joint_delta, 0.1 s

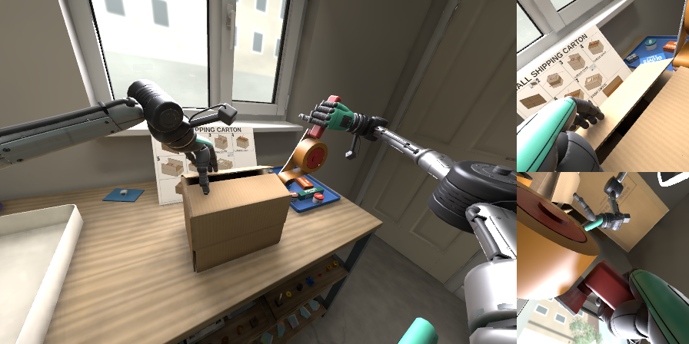R joints 127 69 -113 43 13 87 8, 611 -488 378, 92 39 7, -40 91 12, 0, tips 24 65 106, 21 69 126, 5 31 80, -8 27 73, -17 26 81. L joints 108 8 -76 79 71 -69 50, 573 -158 221, -5 -21 -98, -89 45 -5, 85, tips 15 3 124, 21 -96 125, 4 -98 125, -12 -97 122, -28 -98 106. Torso joints 162. Base. Head -31 16. Camera 186 -48 452, 74 -49 -46, -50 -86 12

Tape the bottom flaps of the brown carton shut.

R501508480519510493486500t501513490i499490498m501500495r499501495l504498497 L494505474508498522510498t500500500i500500500m500501500r500500500 T499 B500500500
